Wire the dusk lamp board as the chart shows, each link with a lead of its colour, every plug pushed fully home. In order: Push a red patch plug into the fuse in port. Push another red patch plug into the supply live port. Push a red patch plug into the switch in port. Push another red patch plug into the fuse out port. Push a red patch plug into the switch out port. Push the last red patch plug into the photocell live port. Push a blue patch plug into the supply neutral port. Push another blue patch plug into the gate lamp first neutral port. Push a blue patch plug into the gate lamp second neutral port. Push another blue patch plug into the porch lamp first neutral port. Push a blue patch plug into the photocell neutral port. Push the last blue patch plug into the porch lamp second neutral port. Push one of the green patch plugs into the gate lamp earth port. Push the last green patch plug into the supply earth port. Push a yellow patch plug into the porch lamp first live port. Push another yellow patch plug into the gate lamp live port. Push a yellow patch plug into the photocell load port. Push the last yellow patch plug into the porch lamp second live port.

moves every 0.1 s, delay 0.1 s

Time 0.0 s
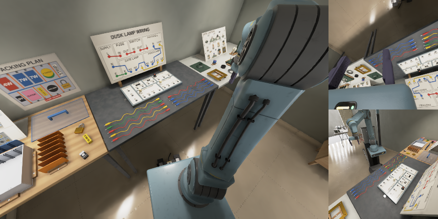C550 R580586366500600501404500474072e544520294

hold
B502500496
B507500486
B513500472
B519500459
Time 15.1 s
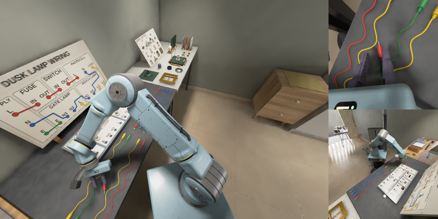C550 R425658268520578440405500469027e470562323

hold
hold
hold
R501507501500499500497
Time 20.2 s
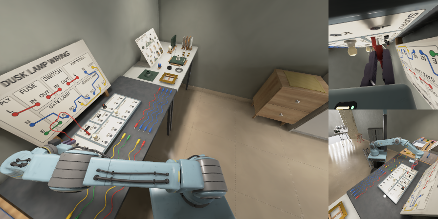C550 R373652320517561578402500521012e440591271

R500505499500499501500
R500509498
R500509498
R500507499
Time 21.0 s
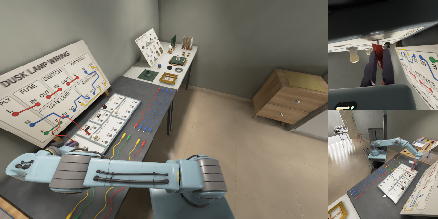C550 R373657320516561578402499520012e439593271

hold
R500502500500500500500
R500503500
R500508500
R500513500
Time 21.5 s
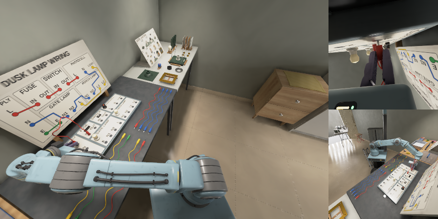C550 R373657320516561578402499520012e439594271

R500514500
R500515500
R501512500
hold
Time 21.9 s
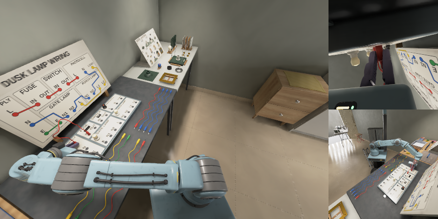C550 R373660320516560579402499520012e438596270

hold
R500507500499500500500
R499503500500500500515
R499502500
hold
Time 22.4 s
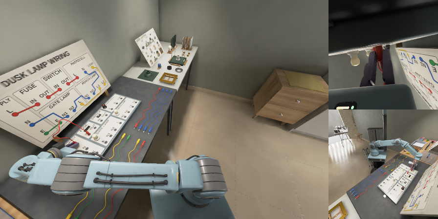C550 R373660320516559579402499520015e439596270

hold
R499499499
R496495496
R496491492
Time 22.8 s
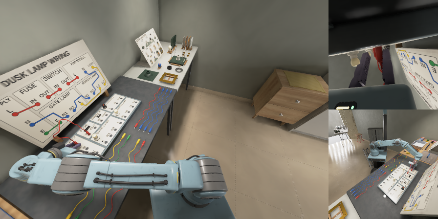C550 R373660320515560579402499520027e439596270

R508486489
R523482488e512458492
R536486492
R543493497499500500500
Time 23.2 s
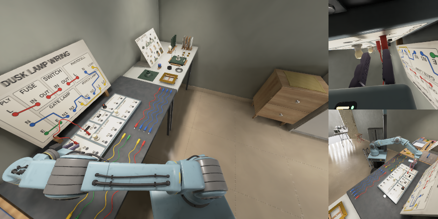C550 R377654315515559579402499520027e441587267

R547497501498501500500
R550498503497502500500
R551500505497502500500
R550501505497502500500
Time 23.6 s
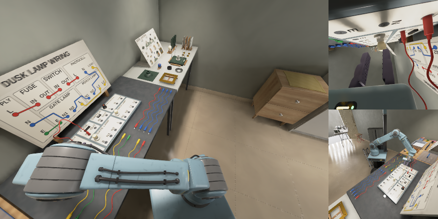C550 R397652315516561577402499521027e450568266

R551502506496502501500
R550503506495502501500
R550503506495503501500
R550504506495503501500
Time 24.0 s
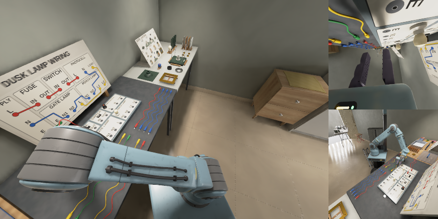C550 R419653318516566573403499523027e459555269

R550505507494503501500
R551505507493503501500
R550506507493503501500
R549508507493503502500
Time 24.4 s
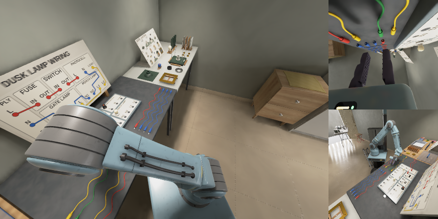C550 R442655321518572567404499527027e467546273

R544509506493503502500
R537510505493503502500e509494515
R526511504495503501500
R516511503497502500500
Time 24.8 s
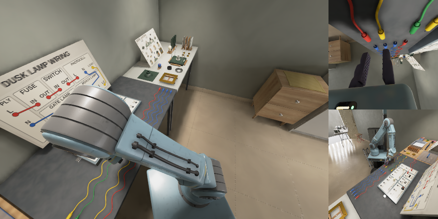C550 R461659324518579558405499532027e472541279

R508508501498501500500
hold
hold
hold
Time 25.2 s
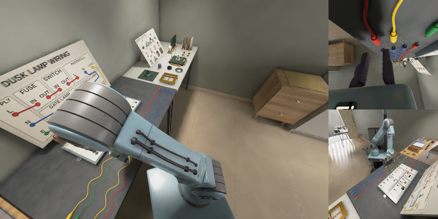C550 R466662325519581555406500533027e471542280

hold
R501507500500501500500
R502513501500503500500
R501515501500503500500
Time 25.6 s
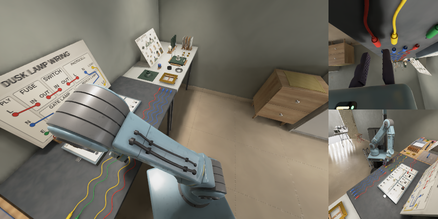C550 R466664325520581555406500535027e470543281

R501514501
R501511500500501500500
R500506500
R500503500
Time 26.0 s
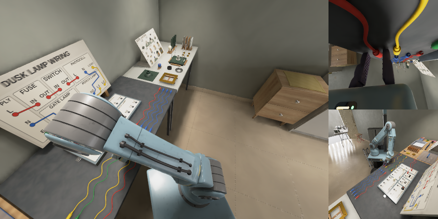C550 R467669326521581554407500537027e465548281

hold
R500502500500500500490
R500502500500500500490
R500502500499500500490
R500502500499499500479
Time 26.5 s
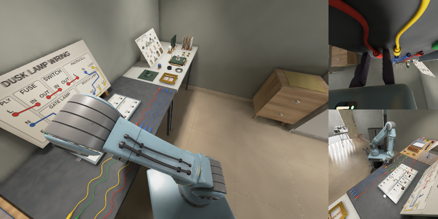C550 R466669326522581554407499537021e464549281

hold
R499502500500500500500
hold
hold
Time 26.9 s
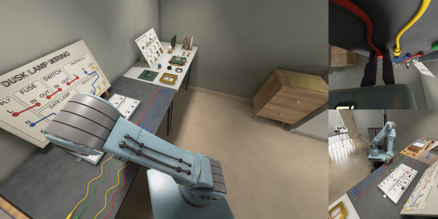C550 R466669326521581554407500537011e464549281

R507490499498501501500
R516479499496501502500
R528470502493503503500
R533468507491504504500
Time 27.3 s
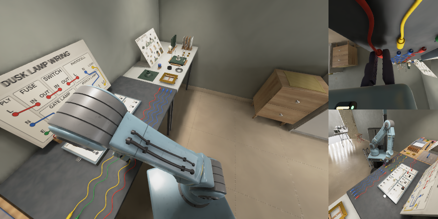C550 R470665325520583552407499538011e470543282

R525468515490504504500
R511470522490504504500
R496475526490504504500
R483481527490503505500
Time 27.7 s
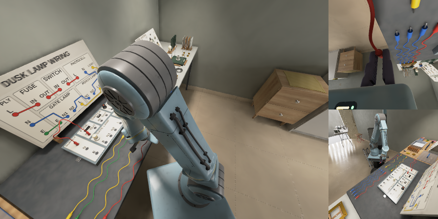C550 R480651331518591538410499543011e494529291

R473485528489503506500
R465489529487503507500
R459491528486503508500
R455494527485504509500
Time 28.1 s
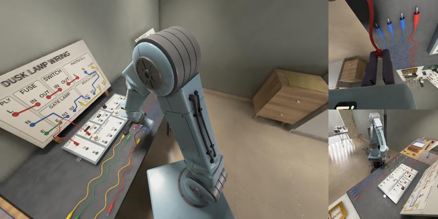C550 R468643344511597521413500548011e502529303

R454496525484504510500
R455498523484504510500
R455499520485503510500
R456501518485503511500e496529539
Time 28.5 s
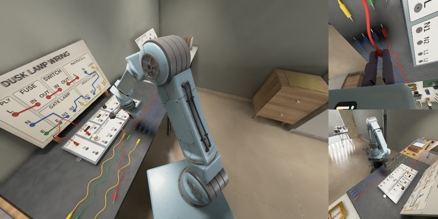C550 R448641355498600497416500554011e501537320

R458503516485504511500e496532539
R459504515485504511500
R459505512485503511500
R460507510485503512500
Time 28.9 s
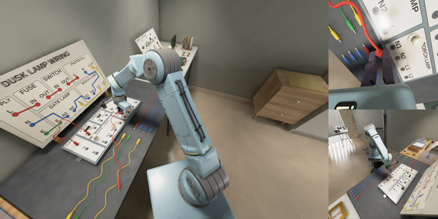C550 R429641362482595475419500559011e498551336

R462508509486503512500
R462509506486503511500
R462511503486503511500
R463514500485503512500
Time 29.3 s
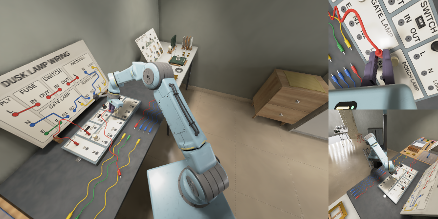C550 R412643366464582456422500562011e494568348

R466515497486503512500
R472515494488502511500
R478514491490502509500
R483514490493501505500
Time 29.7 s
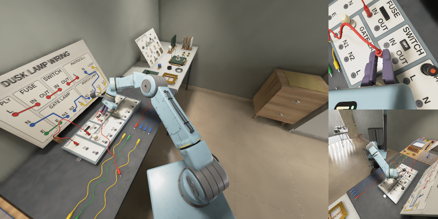C550 R398648366449564442425499566011e489586355

R488512491496500502500
R493507494499500501500
R498503498
hold
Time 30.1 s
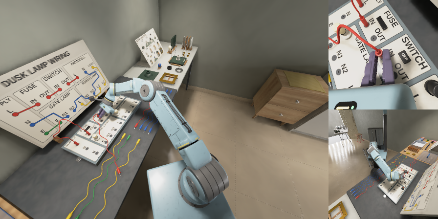C550 R393652363445557439425500566011e486593356

hold
hold
hold
R501503499
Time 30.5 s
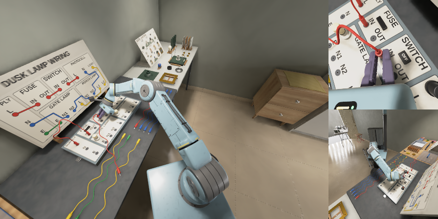C550 R393652362445557439425500566011e486593356

R501505499499500500500
R501506500
R500506500
R500507500
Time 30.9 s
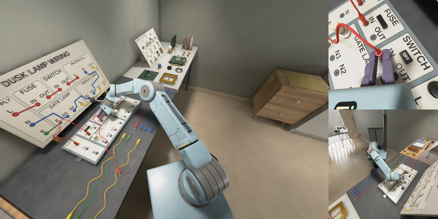C550 R393654362445556438425500566011e486594356

R500507500
R500505500
R500503499500500499500
hold
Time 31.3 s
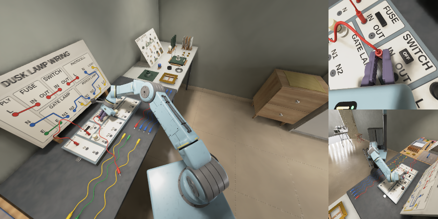C550 R393656362445556438425500567011e486595357

hold
R500508499
R500513499
R500514499
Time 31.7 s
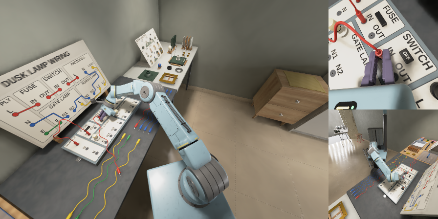C550 R393657362445556438426500567011e486596357

R501515499
R500512499
hold
hold
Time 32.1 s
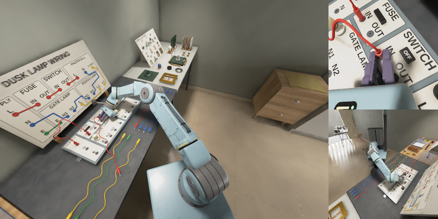C550 R392659363444555438426500567011e485598357

R500506500501500499500
R500502500500500499516
hold
R500501500
hold
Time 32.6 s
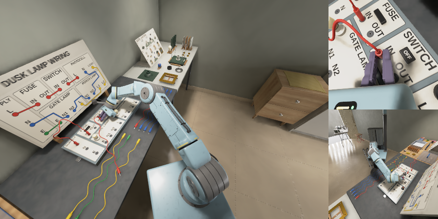C550 R393659362444555437426501567011e486598357

hold
hold
R500500500
R501496505
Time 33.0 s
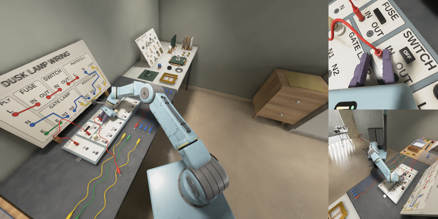C550 R393659362445555438426501567027e486598357

R504491510500499500500
R512482512501496500500
R520476508501491500500
R526477492501486499500e512483501
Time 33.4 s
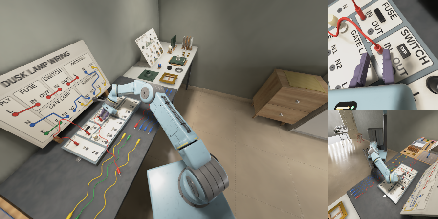C550 R395655366447556437424501565027e487596357

R528484475501484499500
R527490465502483499500
R524495460502482499500
R522499457502481499500
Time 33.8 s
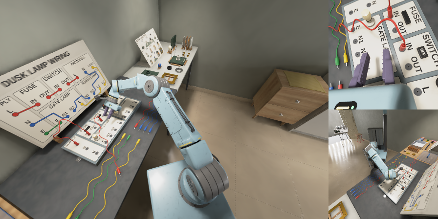C550 R407647358462558428411500546027e492587357

R521501456501482499500
R520503455501482499500
R520504455501482499500e498488493
R518504455501482500500e497490493
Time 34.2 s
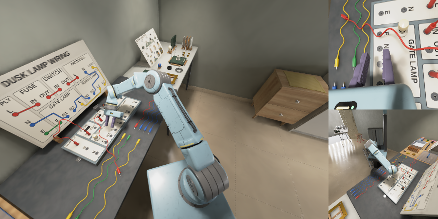C550 R417647339484560422402500521027e493578354

R518505455501482500500e493490491
R518506454501481500500e490491489
R517507455501482500500e489493489
R517508455501482500500
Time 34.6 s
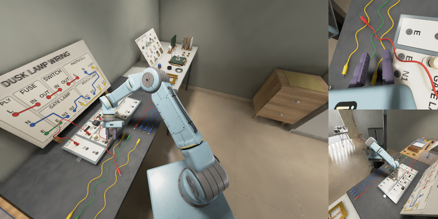C550 R425650319505562422400500493027e490573350

R517508455501482500500
R516510456501482500500
R516511457500483500500
R514511463500485500500
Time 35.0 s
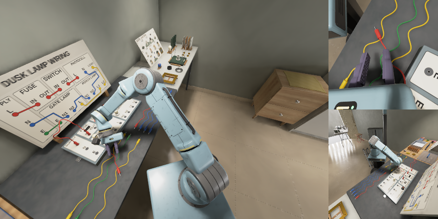C550 R433654299526563427406500467027e484571344

R512512470500487499500e484506490
R508512479500491499500e487508494
R504511487500494500500e490507496
R502507494
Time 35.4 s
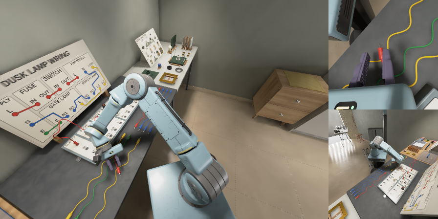C550 R438659286539563433414500449027e477573339

hold
hold
hold
R501507501500499500497
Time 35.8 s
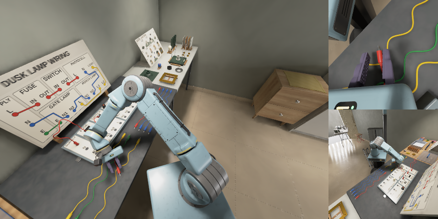C550 R438661284541563434415500447027e475574339

R502513502501499500497
R501515502
R501514501500499500500
R501511500
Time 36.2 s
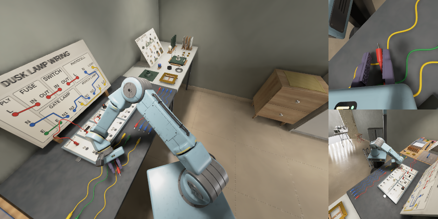C550 R439665285542564435416500446024e474577339

R500507500
R500503500
hold
R500502500500500500476
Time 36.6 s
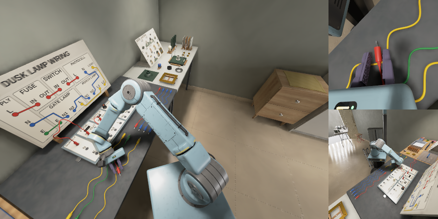C550 R439668285542563435416500446024e473579340

hold
hold
hold
hold
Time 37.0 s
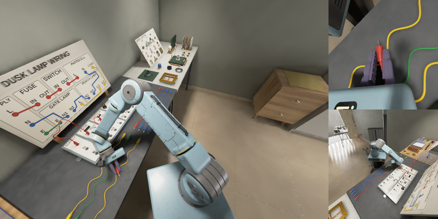C550 R439668285542563435416500445012e473580340

hold
hold
hold
R501491500504500502500
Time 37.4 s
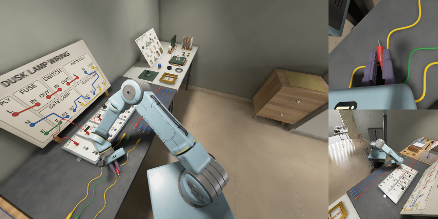C550 R439668285542563435416500445011e473580340

R501479500507500505500
R503469500511500508500
R504464501514500509500
R506461501516500510500e527445473
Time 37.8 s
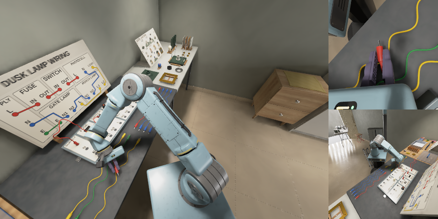C550 R440660285538572441416499446011e477568335

R508461503516500510500
R509460505516500510500
R509459506516500510500
R509459509515500510500
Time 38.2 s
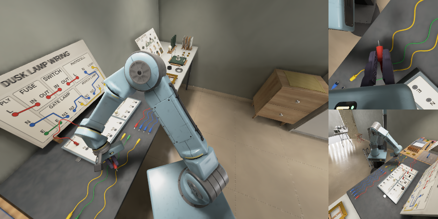C550 R443643286524589461416499446011e490544322

R508459514515499510500
R503462521516499509500
R497468529516500509500
R486480536515500510500
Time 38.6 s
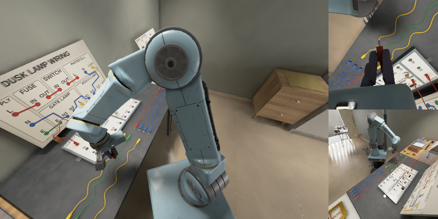C550 R446625293510598484417499445011e507527304

R476492541516500511500
R467504542516500511500
R464512539516499510500e479511512
R462518537516499510500
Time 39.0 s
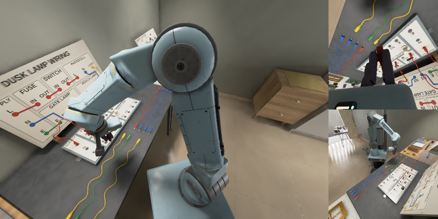C550 R436620310494600507417499445011e508526301

R460521535515500510500
R460523532514499510500
R460526531513499509500
R460527530512499509500
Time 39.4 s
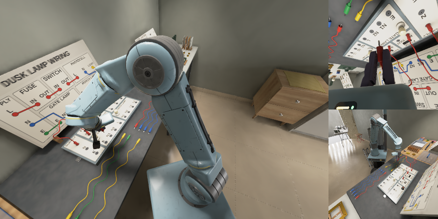C550 R419629325480594529418499443011e495533305

R460527529512499508500
R461529527511499508500
R461530525510499507500
R466528522508499506500e466530501
